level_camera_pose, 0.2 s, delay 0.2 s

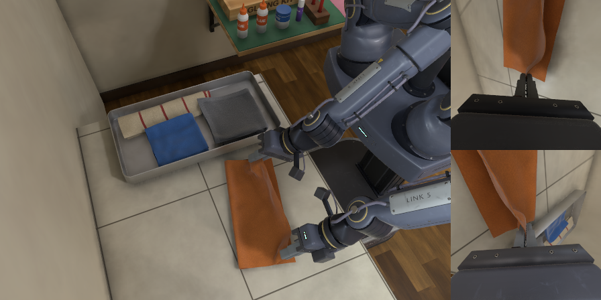R 67 816 483, -62 77 12, -78 -61 -11, 2. L 133 830 234, -61 79 -9, 78 62 12, 2. Base. Camera 874, -1 85 53, 100 1 0
R517704371438577512422439489002 L533708309439579491578562512002 B500500500

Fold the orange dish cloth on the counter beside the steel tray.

R518706371437577512422438489000 L534708309439579491578562512000
